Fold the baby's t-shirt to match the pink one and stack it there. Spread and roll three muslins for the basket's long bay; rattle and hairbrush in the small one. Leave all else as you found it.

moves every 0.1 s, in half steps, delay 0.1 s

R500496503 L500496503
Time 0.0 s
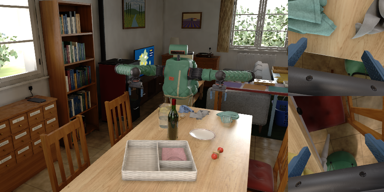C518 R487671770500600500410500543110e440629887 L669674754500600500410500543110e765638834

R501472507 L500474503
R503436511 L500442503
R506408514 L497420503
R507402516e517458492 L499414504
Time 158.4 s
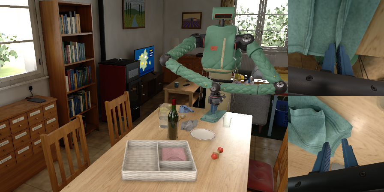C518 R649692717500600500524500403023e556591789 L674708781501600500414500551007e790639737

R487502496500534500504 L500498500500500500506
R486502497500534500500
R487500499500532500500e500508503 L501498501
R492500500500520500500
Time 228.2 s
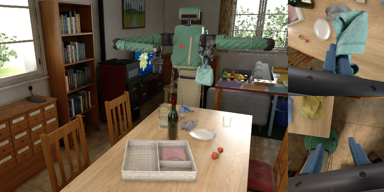C518 R534625808500600500400500504049e432564883 L632602742473587458546550574005e771554782

B502449540
B502444543
B502441545
B502438547
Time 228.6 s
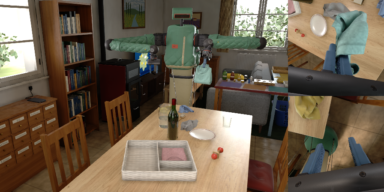C518 R528625805500600500400500494049e417564868 L632602750478587456539550578004e765554807

B503438547
B503437548
B503437548
B502439547
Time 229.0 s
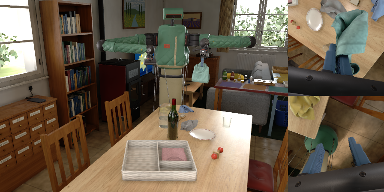C518 R519625801500600500402500480049e401564847 L630602761484587453528550582004e754554836

B502443544
B502446541
B502453536
B501457533
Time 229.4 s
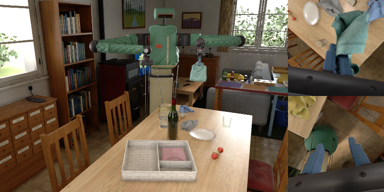C518 R510625796500600500406500465049e389564826 L626602772491587451515550585004e740554862

B501465527
B501472521
B500478517
B500487510
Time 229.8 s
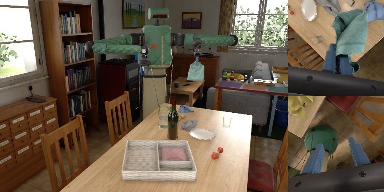C518 R506625792500600500409500458049e382564812 L623602777495587451508550586004e729554878

hold
hold
hold
hold
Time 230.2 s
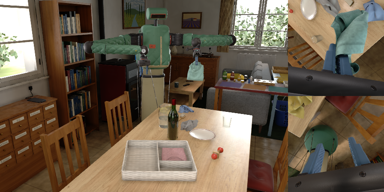C518 R505625791500600500410500456049e381564809 L623602779497587451506550587004e727554881

hold
hold
hold
hold
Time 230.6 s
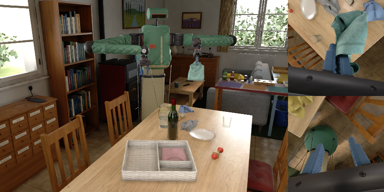C518 R506625791500600500410500456049e381564809 L623602779496587451506550587004e727554881

hold
hold
hold
hold
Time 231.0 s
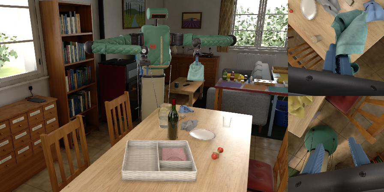C518 R506625791500600500410500456049e381564809 L623602779496587451506550587004e727554881

hold
hold
B500497500
B500492500
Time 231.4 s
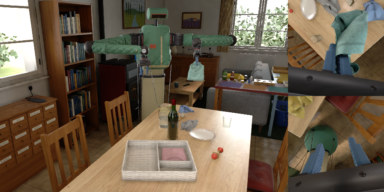C518 R506625791500600500410500456049e381564809 L623602779496587451506550587004e727554881

B499485500
B499478500
B499472500
B499466500
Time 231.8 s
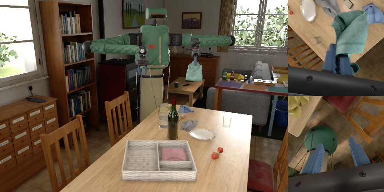C518 R502625791500600500410500456049e374564809 L619602779496587451506550587004e721554880

B498460500
B498453500
B498449500
B498445500
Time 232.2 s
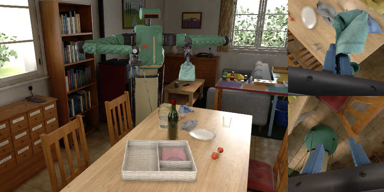C518 R483625790500600500410500456049e358564808 L601602778496587451506550587004e704554879

B497442500
B497439500
B497436500
B497435500
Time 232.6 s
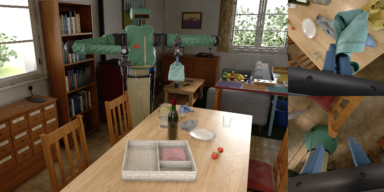C518 R462625789500600500410500456049e333564807 L579602777496587451506550587004e680554878

B497434500
B498436500
B498436500
B497436500
